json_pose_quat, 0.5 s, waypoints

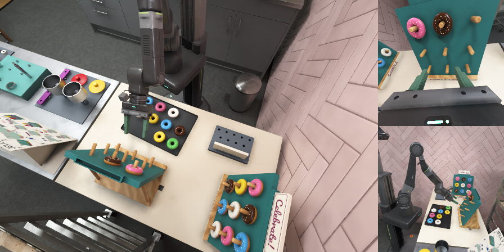R 508 207 209, 72 37 -59, 38 -92 -11, 69. Base. Camera 597 552 888, -32 -26 -91, -60 80 -1
{"arm": {"position": [0.508, 0.207, 0.209], "rotation": [0.137, -0.879, -0.151, -0.432], "gripper": 0.069}, "base": [0.000, 0.000, 0.000]}

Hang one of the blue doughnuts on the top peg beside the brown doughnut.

{"arm": {"position": [0.418, 0.205, 0.135], "rotation": [0.119, -0.970, -0.148, -0.153]}}
